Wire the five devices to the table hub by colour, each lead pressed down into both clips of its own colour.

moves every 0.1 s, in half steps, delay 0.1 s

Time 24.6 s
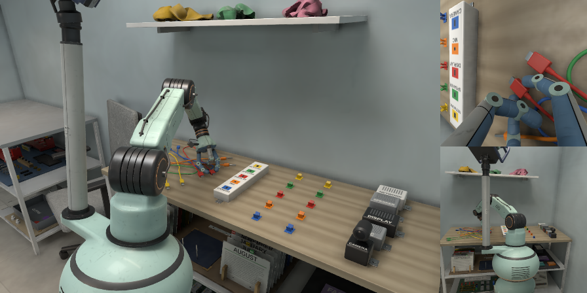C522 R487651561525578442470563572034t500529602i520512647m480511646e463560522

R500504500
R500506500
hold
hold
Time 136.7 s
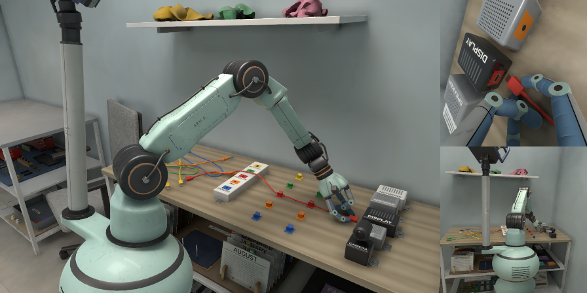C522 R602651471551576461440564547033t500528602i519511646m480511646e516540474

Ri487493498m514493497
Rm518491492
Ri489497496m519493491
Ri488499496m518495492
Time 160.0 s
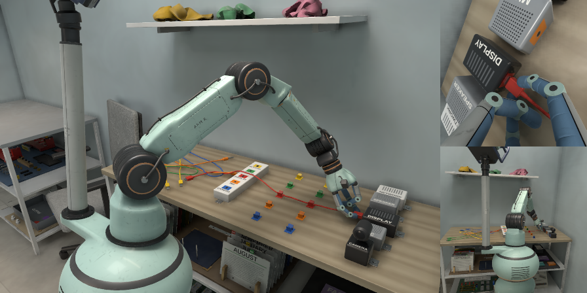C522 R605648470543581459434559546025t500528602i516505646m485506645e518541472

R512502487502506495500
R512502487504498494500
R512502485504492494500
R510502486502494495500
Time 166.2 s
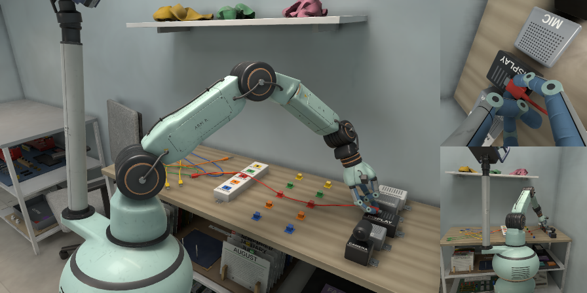C522 R614640463539585464433553552024t500528602i516499644m485499644e520540465

R498502501
R496504501
R497504503
R497504503
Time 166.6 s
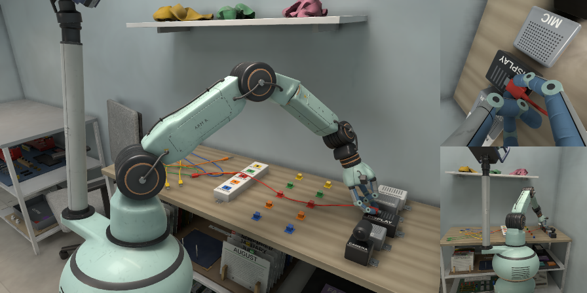C522 R614641463539584463433554551024t500528602i516499644m485499644e520540466

hold
R498502501
hold
hold
hold
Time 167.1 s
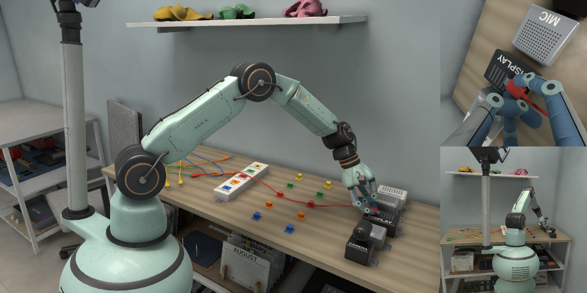C522 R614641464539584463433554551024t500528602i516499644m485499644e520540466

Ri511506499m489506499
Ri510506498m490506498
Ri510506498m490506498
Ri507507501m493506501
Ri499506503m500505503
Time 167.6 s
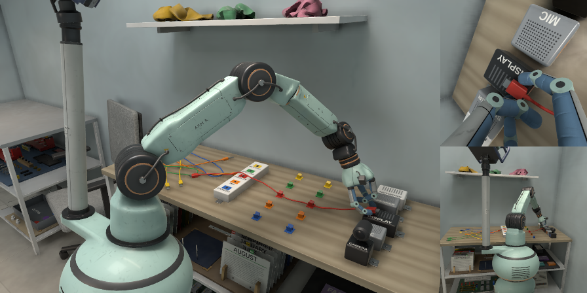C522 R614641464539584463433554551035t500528602i524504642m477504642e520540466

Ri496504504m504504504
Ri495502503m510505504
Ri492502502m514506502
Ri490504502m513509502
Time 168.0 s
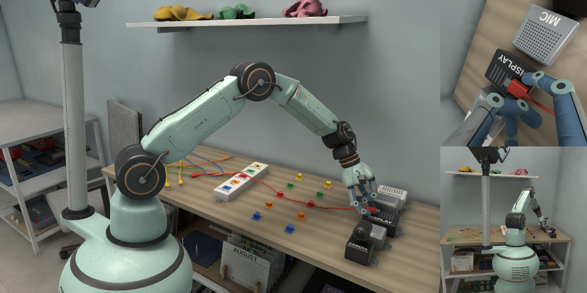C522 R614641464540584464433554551035t500528602i524509646m478507645e520540466

Ri490505501m507511503
Ri492506500m498511503
Ri494506497m491511500
Ri497507496m491508498
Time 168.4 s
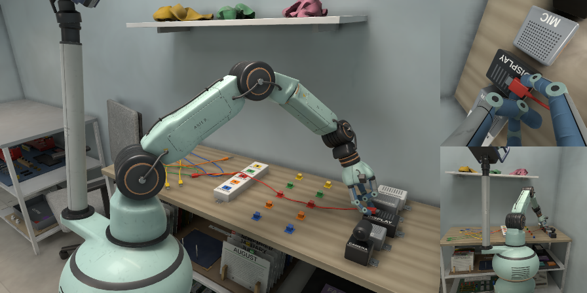C522 R614640464540584464433554551029t500528602i519510648m486510648e520540466

R500508500
R501504502i504498500m495498501
R500500500i508495502m493496503
R500498500i511492503m493494504
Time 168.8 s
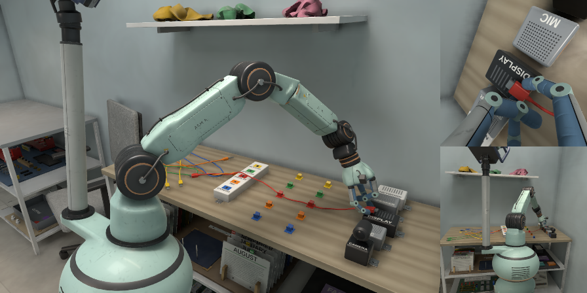C522 R614640464539584463433554551033t500528602i518513645m481512644e520540466

Ri503498501m494496504
Ri497502500m500500502
Rm506504498
Ri496502499m510508495
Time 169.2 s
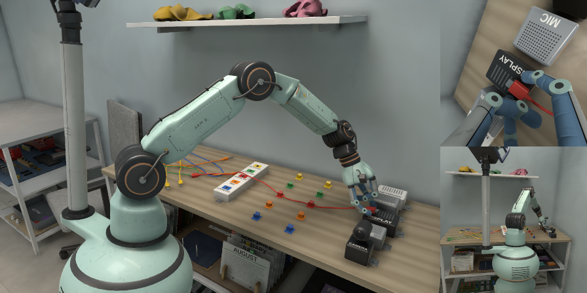C522 R614640464539584464433554551038t500528602i524508647m474506649e520540466

R500500500m509512495
R495498504499500498500m502503499
R489496510495502493500m497497501
R484498514491504486500m495494502
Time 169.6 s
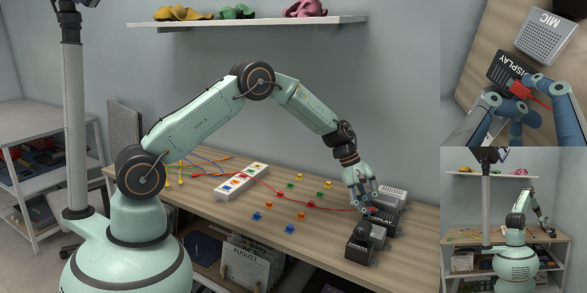C522 R613640464540584463433554551033t500528602i521510646m484516644e520539466

R481502517486506479500i499501500m497497501
R481504517485506476500m499500501
R481504517485506476500
R488504513490504484500
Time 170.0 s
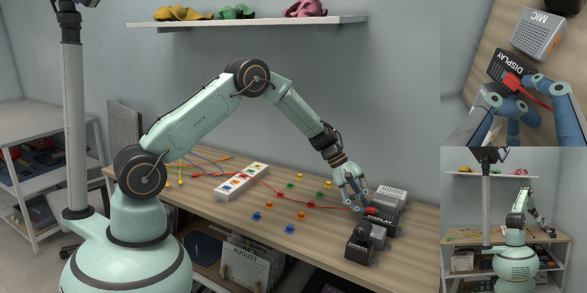C522 R610640467549574454444567548034t500528602i520511646m479511646e517539471

R496502506m501500500
R500500500499500498500
R500500500
hold
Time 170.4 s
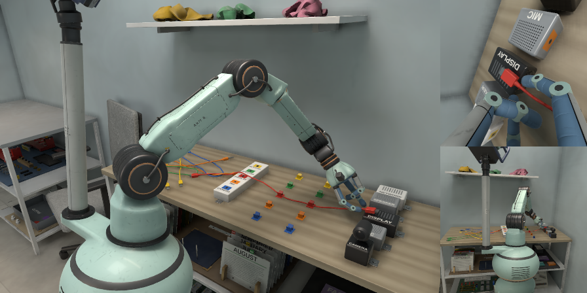C522 R608640468554568451450573546034t500528602i520511646m480511646e516539474

Ri497499500m503498500
Ri495498500m505497500
hold
hold
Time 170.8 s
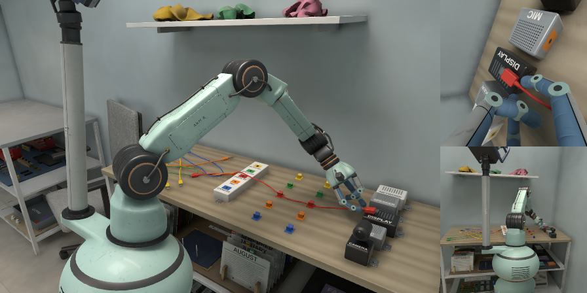C522 R608640468554568451450573546030t500528602i518510646m482510646e516539474

hold
hold
hold
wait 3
R499502496
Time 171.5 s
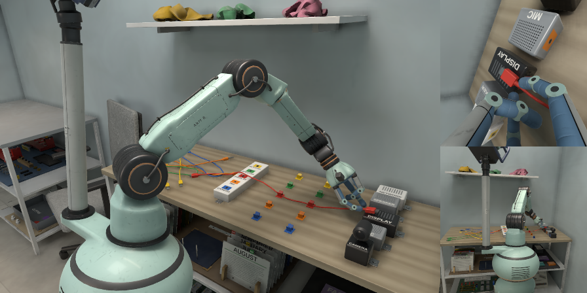C522 R608640468554568451450573546026t500528602i515509646m485508646e516539474

R498506494
R500508494
R502510495
hold
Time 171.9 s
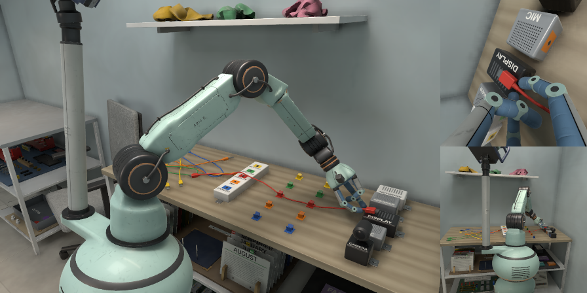C522 R608641467554568451450573546026t500528602i515509646m485508646e516540474

hold
Rm499501502
Rm499502502
Rm498503503
R501502497m498504503
R501502497500498500500m497505502
R501504497500492500500m496505501
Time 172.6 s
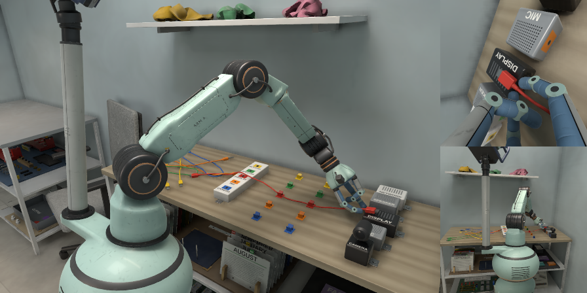C522 R608641467554568451450573546026t500528602i515509646m486508647e516540474

R501504497500486500500m495506501
R500504500500488500500m495506501
R500502500m495505501
Rm498501500
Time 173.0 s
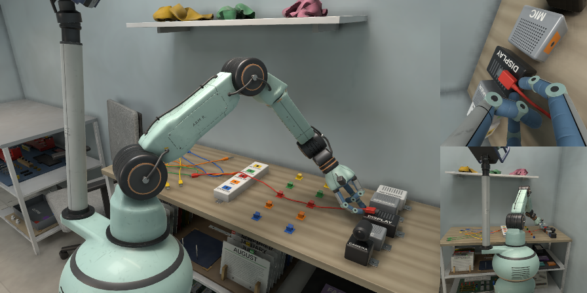C522 R608642467558568455447573542028t500528602i515509646m484511647e515538473

Rm502497499
Ri500499501m503496499
hold
Rm507495500
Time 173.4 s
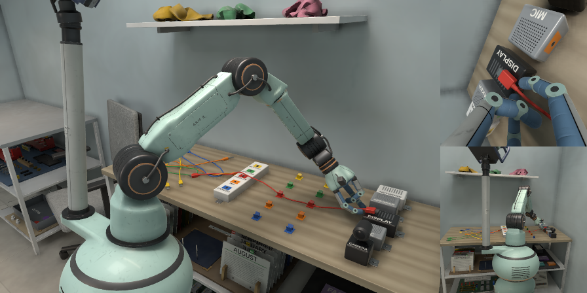C522 R608642467558568455446573542028t500528602i515509646m483511647e515538473

Ri490494500m508495500
Rm509495499
Ri490493500m511492498
Ri487490496m508493498
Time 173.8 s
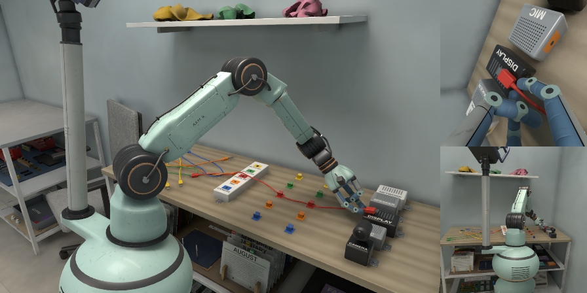C522 R608642468558568455446573542020t500528602i510508648m490507647e515538473

Ri487488493m508494497
Ri489489491m508494494
Ri495492494m507497494
Ri500494496m504499495
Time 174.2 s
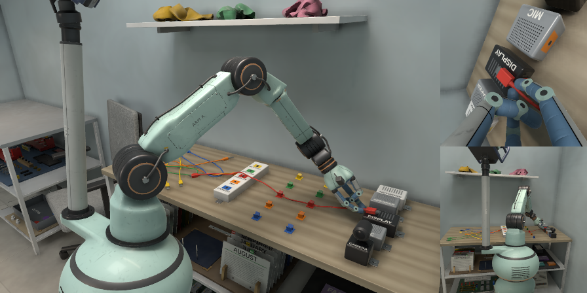C522 R607642468557568455446573542016t500528602i508505649m491504648e515538473

Ri502496496m504501495
hold
Ri498498496m504504498
Ri495500497m502506502
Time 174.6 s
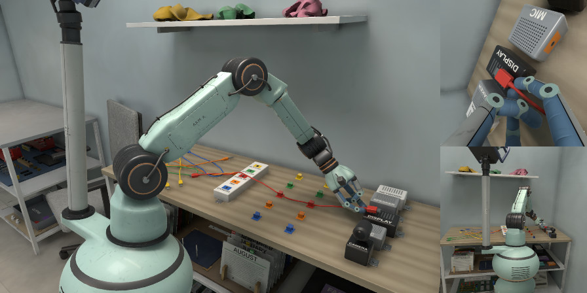C522 R608642467558568455446573542016t500528602i512503646m493503644e515538473

Ri487497494m511498495
Ri477493485m517491489
Ri477494485m517491489
Ri476497485
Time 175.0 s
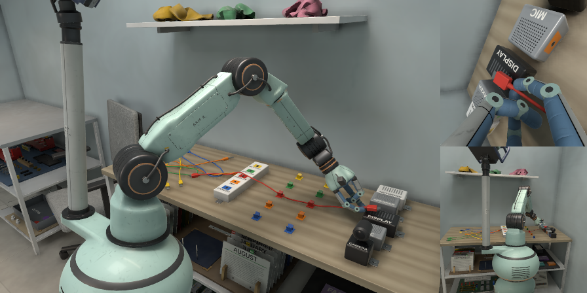C522 R608642467558568455446573542014t500528602i509501644m494504644e515538473

hold
hold
Rm518496490
hold
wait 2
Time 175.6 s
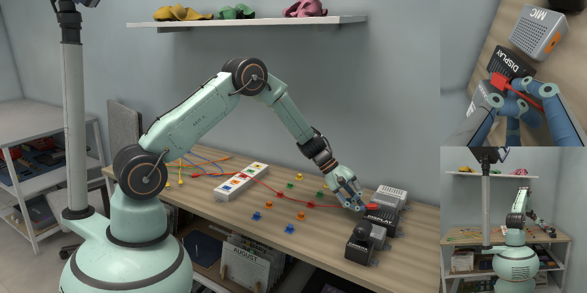C522 R608642467558568455446573542014t500528602i509500643m494502643e515538473

R504500499505506507500
R506498498508512512500
R506498498511512513500
R506498500511512513500
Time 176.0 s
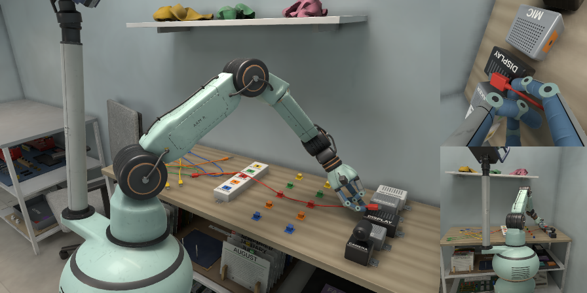C522 R609642467551573455445568548013t500528602i509500643m494502643e516539472

R506498498511514513500
R504500499510512511500
R503500501506506506500
R502502499
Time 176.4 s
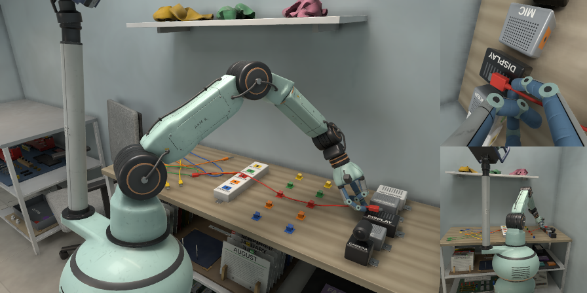C522 R609642467541581457444559558013t500528602i509500643m494502643e518540470

hold
hold
hold
Ri512507501m488507501
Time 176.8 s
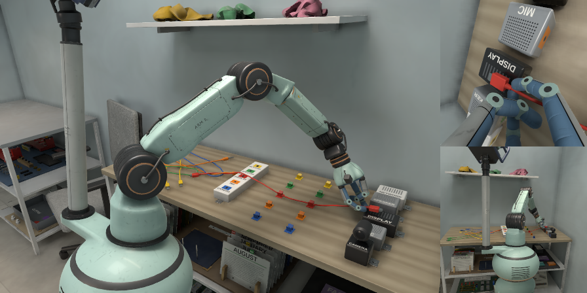C522 R609642467541581457444559558013t500528602i509500643m494502643e519541470

R500500500i510506499m490506499
Ri511505499m489505499
Ri508504501m487506501
Ri501502503m495503503
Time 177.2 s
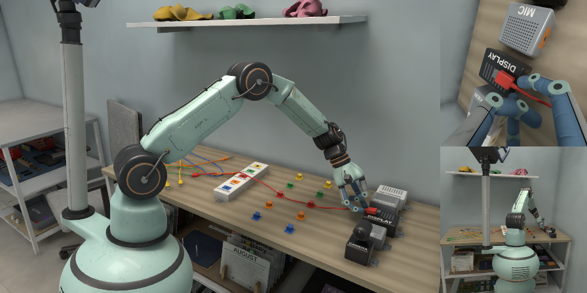C522 R609642467541581457444559558028t500528602i518505642m484508642e518541470

Ri498502503m501500504
Ri496500502m511496502
Rm512496501
Rm512496500
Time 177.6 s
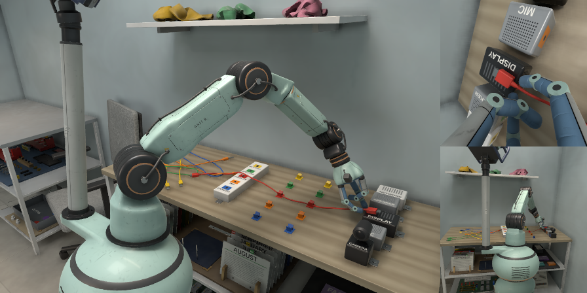C522 R609642468541581457444559558026t500528602i518507646m487507645e518540470

Rm504499502
Rm497502503
Rm490505502
Rm488505500
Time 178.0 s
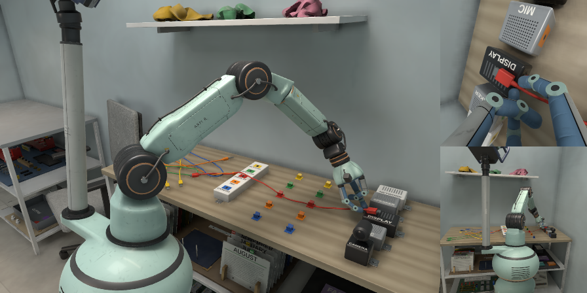C522 R609641468541581457444559558022t500528602i517507646m491506646e518540470

R499502496494500494500m488504499
R498500501484496484500m488503498
R498496505481494481500m487504500
R496496506483494481500m495502502
